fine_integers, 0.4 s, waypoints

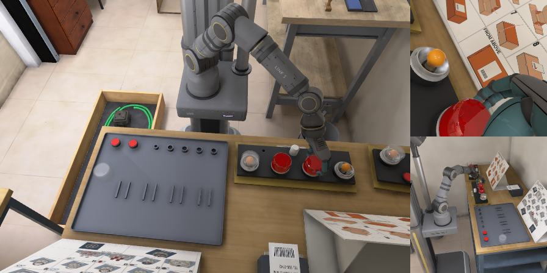R 435 393 961, 1 0 -100, 90 44 1, 49, tips 12 9 104, 21 71 105, 5 71 105. Base. Camera 871 110 1735, -55 -8 -83, -10 99 -3
43477,39256,96100,16620,26620,81,4946,1230,865,10446,2053,7071,10519,487,7070,10483,0,0,0

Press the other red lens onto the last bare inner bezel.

43448,39175,93942,16638,26628,-49,3489,1751,5535,8678,1799,4611,10032,449,4869,9894,-3,12,4
